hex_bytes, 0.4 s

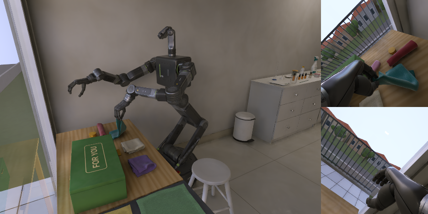R -621 386 1328, -42 87 -27, -73 -50 -46, 50, tips 15 14 125, 21 79 125, 4 79 125, -13 79 122, -28 82 110. L -292 550 1253, 0 100 0, 92 0 40, 0, tips 17 -43 122, 21 -59 126, 4 -53 124, -13 -51 121, -28 -53 110. Base. Camera 1419, -1 35 94, 100 1 0

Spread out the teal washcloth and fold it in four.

8008008008008008007B88008008008008008008008008008008008008008008008327CA5B182C80F978FFF800800800800800800800800800800800800800800800800800800
